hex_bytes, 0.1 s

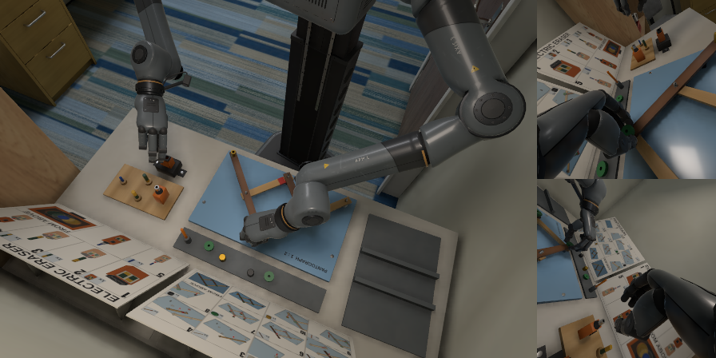R -258 706 451, -18 88 -44, 25 -39 -88, 30, tips 17 23 123, 26 70 124, 6 70 124, -13 40 67. L -1 819 281, 1 100 0, 99 -1 11, 15, tips 18 -30 123, 25 -62 125, 6 -62 124, -14 -42 57. Base. Camera 1696, 2 88 47, 100 -3 0

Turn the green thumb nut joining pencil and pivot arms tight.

800800800800800800AE88008008008008008008008008008008008007F98068018047F6932FDF80280D806800800800800800800800800800800800800
